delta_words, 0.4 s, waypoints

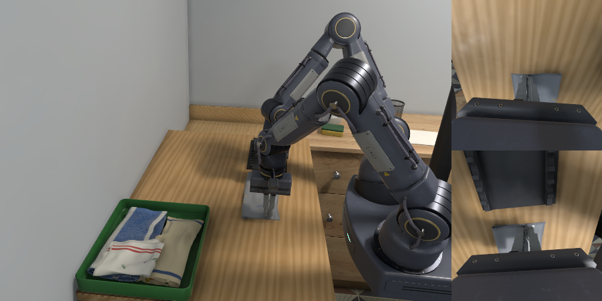R 161 687 1178, 0 100 -1, 99 0 -13, 9. L 137 685 964, 0 100 0, -99 0 14, 2. Base. Camera 706, 1 46 89, 100 -2 0

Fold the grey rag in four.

R down 4 close 3 L down 4 close 2 B500500500
